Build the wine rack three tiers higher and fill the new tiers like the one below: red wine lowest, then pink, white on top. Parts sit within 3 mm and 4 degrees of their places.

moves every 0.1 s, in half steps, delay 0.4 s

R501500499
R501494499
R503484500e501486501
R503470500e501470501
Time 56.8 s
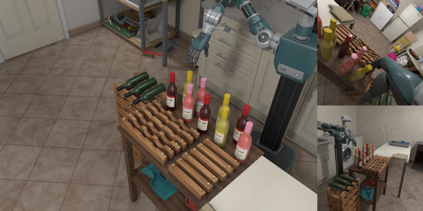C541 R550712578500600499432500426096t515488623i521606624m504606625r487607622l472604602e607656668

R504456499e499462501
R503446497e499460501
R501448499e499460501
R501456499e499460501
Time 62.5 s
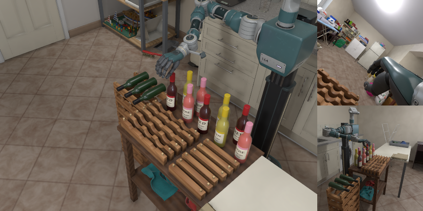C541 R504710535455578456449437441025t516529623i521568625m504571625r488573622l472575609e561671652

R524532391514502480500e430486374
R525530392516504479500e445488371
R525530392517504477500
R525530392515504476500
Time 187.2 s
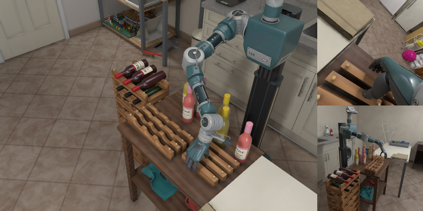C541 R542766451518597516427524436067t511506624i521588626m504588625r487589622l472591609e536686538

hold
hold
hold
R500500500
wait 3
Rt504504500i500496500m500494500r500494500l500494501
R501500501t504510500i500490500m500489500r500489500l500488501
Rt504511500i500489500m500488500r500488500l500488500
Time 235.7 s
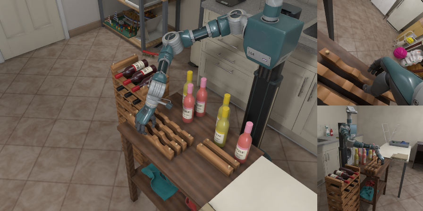C541 R483764502513599511426517435039t515519625i521574626m504574625r487574621l472576609e515696593

hold
hold
hold
hold
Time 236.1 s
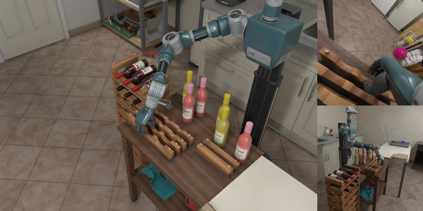C541 R483765502513599511426517435028t515526624i521569625m504570625r487569621l472572609e516696593

hold
R504500499
R506504500
R504508501
R503514500
R503526500
R503536500
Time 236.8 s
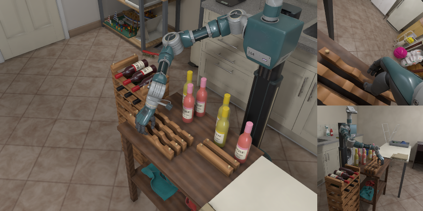C541 R483766502513599511426517435029t515525625i521569625m504569626r487569621l472571609e516696592

R503540500
R503538500
R501530501
R503520500
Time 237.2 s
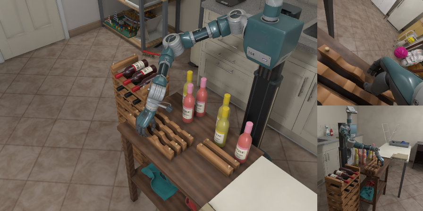C541 R483770502514598511426517435029t515525625i521569625m504569626r487569621l472571609e516698592

R506512500
R503508500
hold
hold
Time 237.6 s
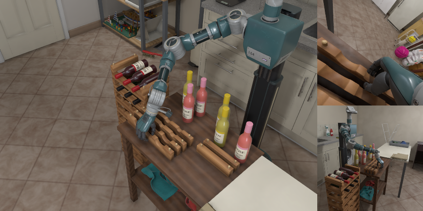C541 R483778502513598511426517435029t515525625i521569625m504569626r487569621l472571609e518702590

hold
hold
R503498500
hold
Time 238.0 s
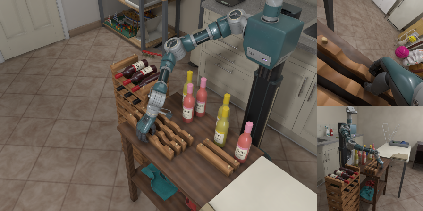C541 R483780502513599511426517435029t515525625i521569625m504569626r487569621l472571609e518703590

hold
Rt501511500i501495501m500495501
Rt502519496i501490497m500490496
Rt503520495i501490497
Rt503522493i500490497m501490496
Rt502523492i500490497m501491496
Rt501523492
Rt501522492
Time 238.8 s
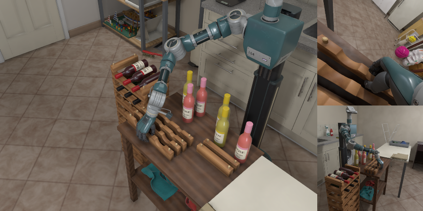C541 R483780502513599511426517435018t516532625i522565625m503565625r487569621l472571609e518703590

hold
hold
R503474500e492484503
R501448501e487472510
R501422504e484464518
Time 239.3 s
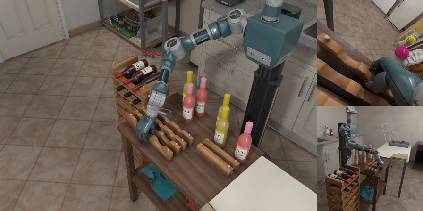C541 R483780502513599511426517435017t517533625i523565625m504565625r487569621l472571609e518703590

R501408513
R501402533
R503408554
R502426578
